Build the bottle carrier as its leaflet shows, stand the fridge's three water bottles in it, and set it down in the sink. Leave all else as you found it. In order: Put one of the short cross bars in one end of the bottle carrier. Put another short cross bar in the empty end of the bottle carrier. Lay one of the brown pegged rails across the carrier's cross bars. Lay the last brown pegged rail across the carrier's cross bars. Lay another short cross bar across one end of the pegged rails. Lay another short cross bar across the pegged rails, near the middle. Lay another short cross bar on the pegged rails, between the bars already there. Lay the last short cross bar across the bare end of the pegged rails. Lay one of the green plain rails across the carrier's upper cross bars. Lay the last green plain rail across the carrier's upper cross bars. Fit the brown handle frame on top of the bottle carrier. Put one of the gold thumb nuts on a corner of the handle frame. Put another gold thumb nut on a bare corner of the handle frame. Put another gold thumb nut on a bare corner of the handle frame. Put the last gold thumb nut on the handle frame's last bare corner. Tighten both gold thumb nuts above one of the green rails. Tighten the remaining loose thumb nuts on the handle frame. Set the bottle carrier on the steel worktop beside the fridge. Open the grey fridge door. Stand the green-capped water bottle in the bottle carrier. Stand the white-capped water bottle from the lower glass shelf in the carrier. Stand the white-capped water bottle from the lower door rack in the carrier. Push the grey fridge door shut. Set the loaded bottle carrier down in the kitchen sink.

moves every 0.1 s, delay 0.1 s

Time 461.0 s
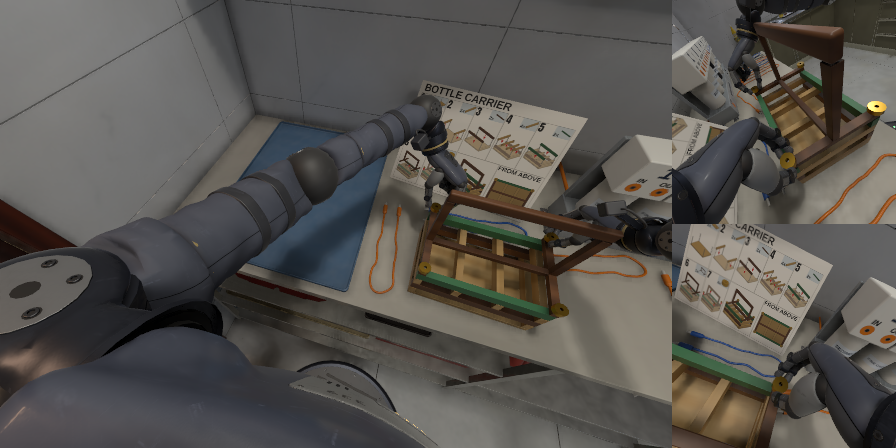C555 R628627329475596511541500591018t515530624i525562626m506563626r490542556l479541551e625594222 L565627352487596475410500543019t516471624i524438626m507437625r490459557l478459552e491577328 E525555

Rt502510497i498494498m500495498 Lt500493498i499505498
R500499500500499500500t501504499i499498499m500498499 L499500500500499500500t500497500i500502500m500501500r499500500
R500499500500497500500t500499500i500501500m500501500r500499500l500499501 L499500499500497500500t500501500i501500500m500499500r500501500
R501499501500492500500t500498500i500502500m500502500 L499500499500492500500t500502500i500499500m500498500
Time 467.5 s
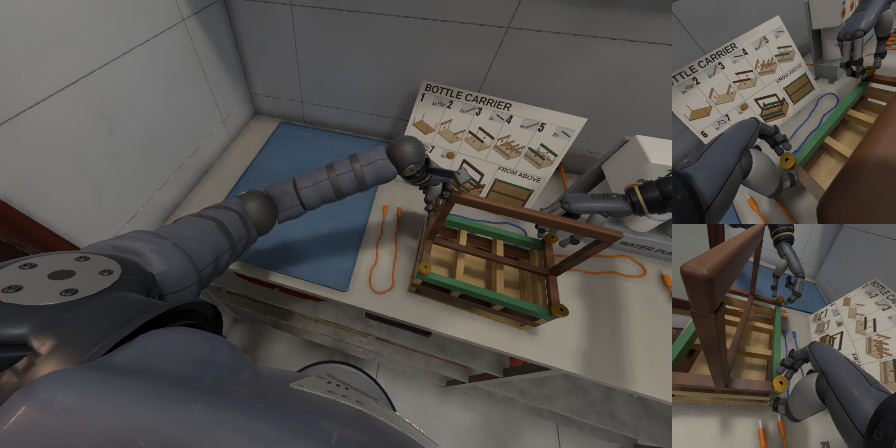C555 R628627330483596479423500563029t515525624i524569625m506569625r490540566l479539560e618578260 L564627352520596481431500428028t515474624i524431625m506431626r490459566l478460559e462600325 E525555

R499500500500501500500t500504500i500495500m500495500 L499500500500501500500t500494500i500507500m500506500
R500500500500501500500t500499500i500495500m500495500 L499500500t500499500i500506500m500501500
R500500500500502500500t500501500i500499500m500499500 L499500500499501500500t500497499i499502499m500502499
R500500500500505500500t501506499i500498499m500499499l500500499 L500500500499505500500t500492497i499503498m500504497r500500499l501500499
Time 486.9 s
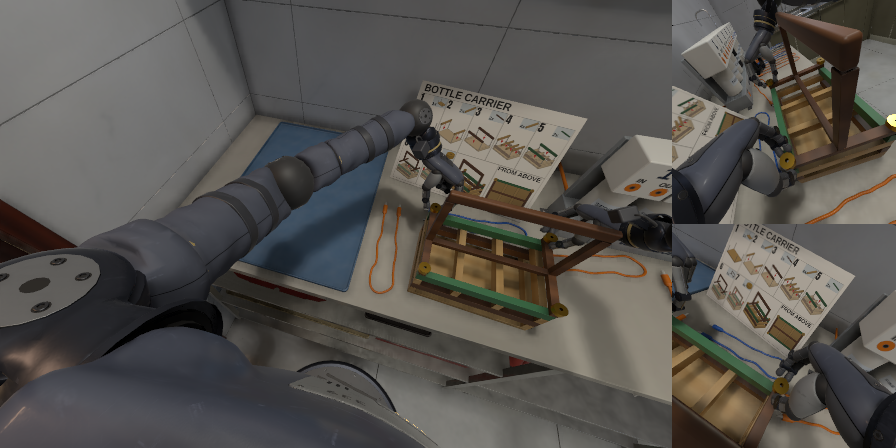C555 R627627330473596503513500599026t514526625i524567625m506566625r490541557l478541552e624594227 L565627352495596473401499517027t514474624i524432625m506433626r490459557l478459551e478585330 E525555

R499500503500451500500m500502500r500500502l501500502 L498500498499454499500i500499500r500501506l501502505e465528492
R499499503500454500500i500501500l500500503 L499499498499456499500l500501504e478527487
R499500502500459500500t501500500r500500504l500499503 L499499498500460499500r500500503l500501502
R500500501500465500500l500500503 L499498499500466500500r500500502l500500502
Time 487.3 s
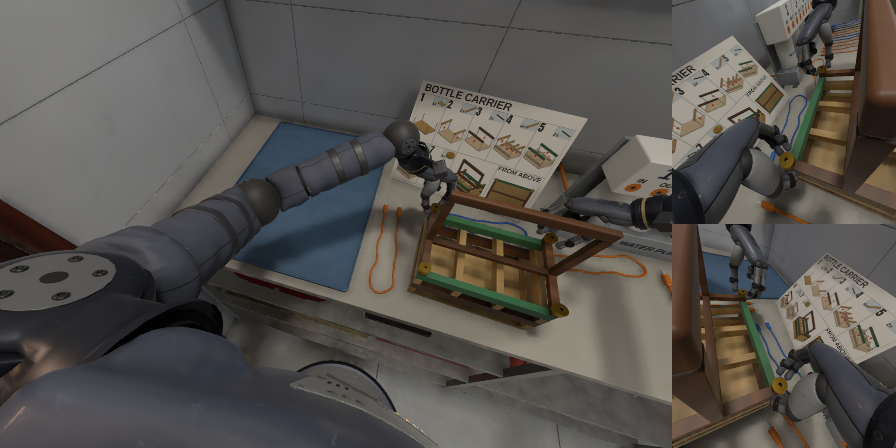C555 R628627330476596485449500586030t514524625i524569625m506569625r490541559l478541554e622586246 L564627352512596475411499454030t515476624i524431625m506430626r491460562l478460556e463597327 E525555

R500500500500478499500l500500502 L499499499500479500500r500500502
Rr500500502l500500502 L500499500500492500500
Lr500500502l500500502
Rr500500502
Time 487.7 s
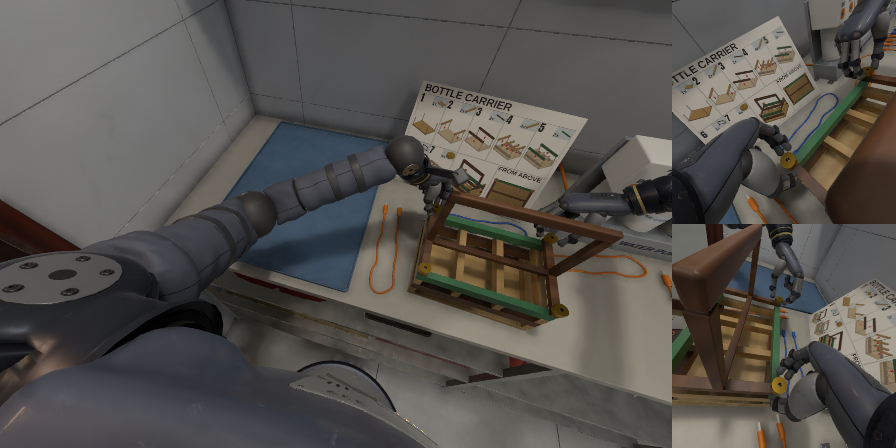C555 R628627330483596479423500564031t515524625i524569625m506570625r490541562l478540557e617578261 L564627352520596481430500428030t515476624i524431625m506430626r491460565l478460557e462601324 E525555

Rr500500503l501499502 Ll501501502
R500500500500500500500
Rt500506500i500496500m500495500 Lt500495500i500505500m500506500
R500500499500501501500 L500501499
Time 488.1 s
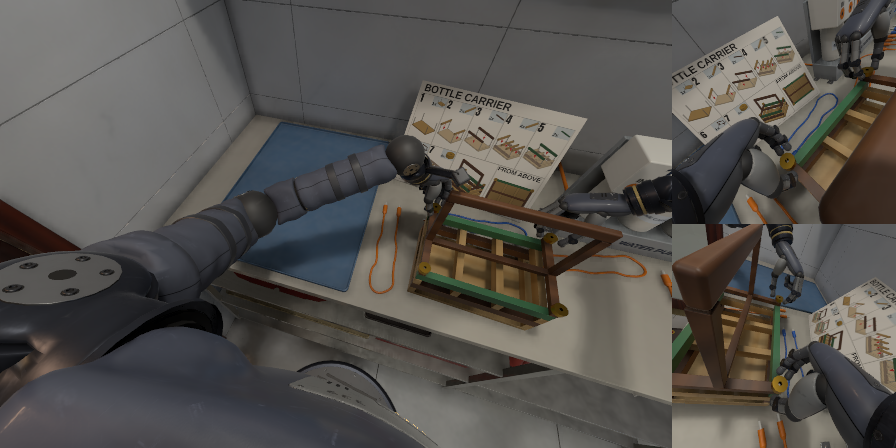C555 R628627330483596479423501564031t515524625i524569625m506570625r490540565l479539559e617578261 L564627352520596481430500428031t515476624i524431625m506430626r491460566l479461560e462600325 E525555

R500500499t500506500i500495500m501495500 L501501499500501500500t500495500i500505500m500506500
Rt500500499i500495500m501495500 Lt500496500i500505500m500501500
R499500500501501500500t500499500i500498500m500495500 L500500500500501500500t500501500i500505500
Rt500505499m500499499 L499500500500502500500t500499500i500501500m500502499
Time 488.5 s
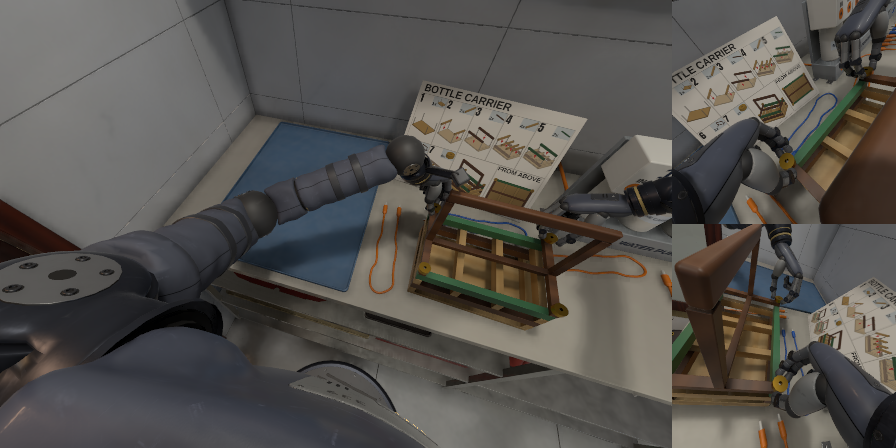C555 R628627330482596479424500565021t515529625i524565626m507564626r490541566l479539559e617578260 L564627352520596480430500429020t515471625i524436625m506435626r491460566l479461560e462600325 E525555

R501500499500506500500t501511498i499499499m500499499r500500498l500500499 L500500500500506500500t500495498i499501499m500504498r499500499l500500499
R501500499500514500500t501514497i499497499m500498498r500500497l500500497 L500500500500513500500t501491498i499504499m500506498r500500497l500500497
R501500498500526500500t501510498i499497499l501500497 L501500501500525500500i499504499r500500497
R501500498500538500500i499496499r499500497e517523446 L501500502500537501500t500492498r500500497l501500497
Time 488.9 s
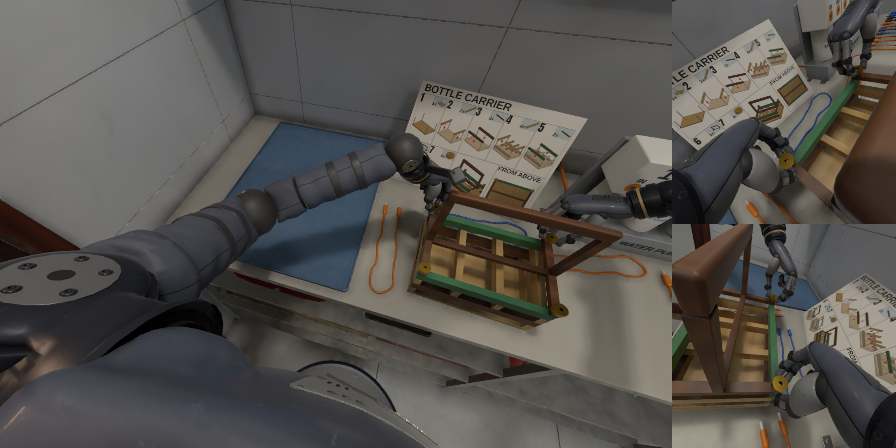C555 R628627330480596481430500572019t515530624i524564625m507563625r491541564l479539558e619581255 L564627352518596479423500436019t516470624i524437625m506436625r490460565l479461559e462599325 E525555

R500500497500545500500t502509498m499496499r499500497l501501498 L502500502500543500500t499492498r500500497l501499497
R500500497500547501500l500500498 L502500502500545500500t499491497i499505498r500500497
R499500497500545501500t502511497i499494499m500495499r500500497l500500498 L502500501500544500500t499489497m500505498r500500497l500500498
R498500498501540501500t502511497m500494498l500500498e497517469 L502500501500539499500t498489497r500500497l500500498
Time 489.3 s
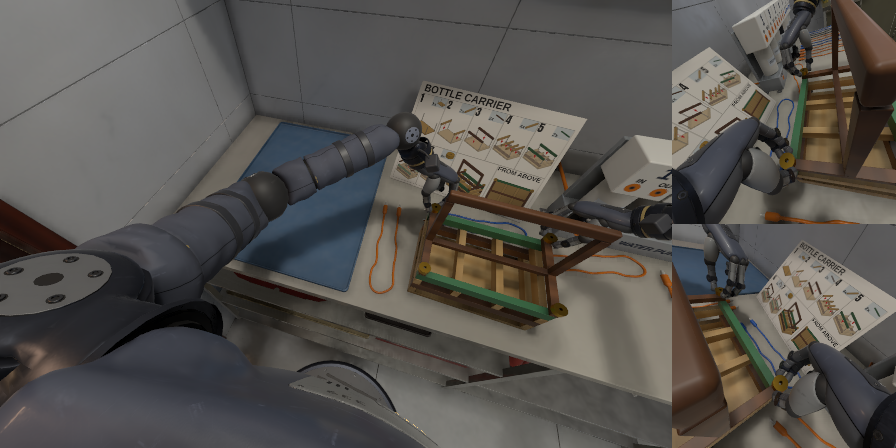C555 R628627329473596495484500599019t515531624i524565625m506564625r490540561l479540555e626590233 L565628352502596472401499489018t517470624i524438625m506437625r490460561l479460555e470591330 E525555

R498499499501535500500r500501497l500501498e487526483 L502500501500534499500l500500498
R498499500500529500500i499494498l500501498e483528493 L501499501500528500500r500499498l500499498
R499499500500517501500r500501498l500501498 L501499501500516500500
R499499501500506501500
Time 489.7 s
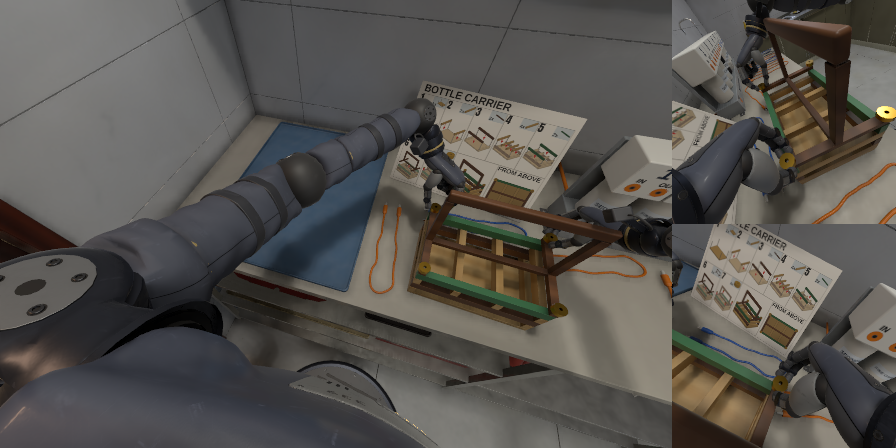C555 R628627329475596510535499594018t514531624i524564626m506563625r490541558l478541552e622598223 L565627352489596474408500539018t516470624i524438625m507437625r491460558l479460552e488580329 E525555

L499499500501501500500t498489497r499499499l500499499
R499499501m500495498r500502499l500501499
hold
Rt502508498i500496499m500497499r500501500 Lt499493498i500503499m500504499
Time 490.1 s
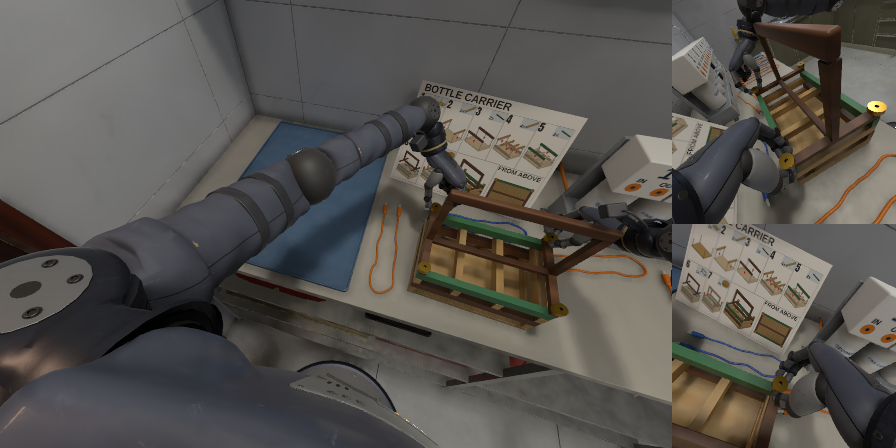C555 R628627329474596512540500592018t514531624i524564625m506563625r490542556l478541551e621599223 L565627352488596475410500543018t515470624i523438625m507437625r490459557l478459551e490578328 E525555

R500500501500498500500t500502500i500499500m500499500r500499501l500499501 L499500499500498501500t500498500i500501500m500501500
R500500502500495500500t500499500i500501500m500501500 L499500498500495500500t500501500i500499500m500499500
R500500502500490500500t500498500i500503500m500503500r500499500 L499500499500490500500t500502500i500497500m500498500
R500500501500482500500t500498500i500504500m500504500 L498500500500483500500t501503500i500496500m500496500
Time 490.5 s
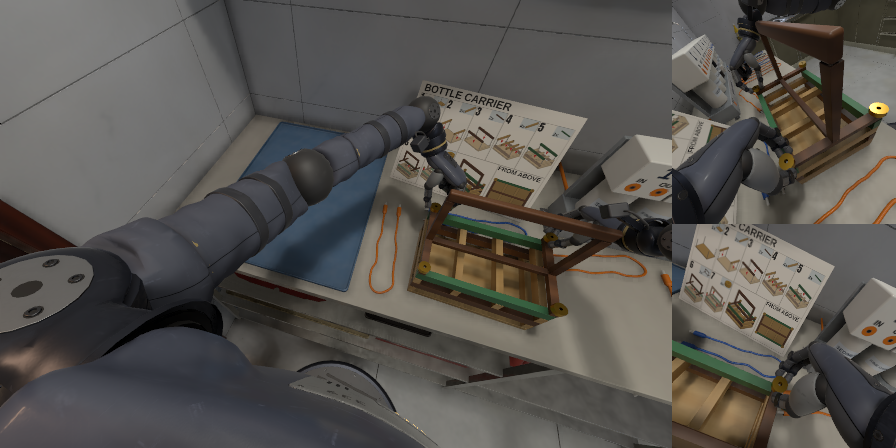C555 R628627329474596511537500593020t514529625i524564625m506563625r490542557l478541551e621599224 L565627352489596475408500540020t515472625i524438625m507436626r490459557l478458551e488579328 E525555

R500500502499469500500t500496499i500505500m500505500r500499501 L498500501500471500500t501504500i500496500m500496500
R500501502499458500500t500496499i500502500m500504500r500498503l500500503 L497501501500461500500t500503500i500497500r500501501l500501501
R500500503501453500500i500501500r500499506l501499503 L497500500499457500500i500497500r500502503l501502502
R499499503501452500500t500499500r500500504l502497504 L498500498499457499500r500501506l501502505
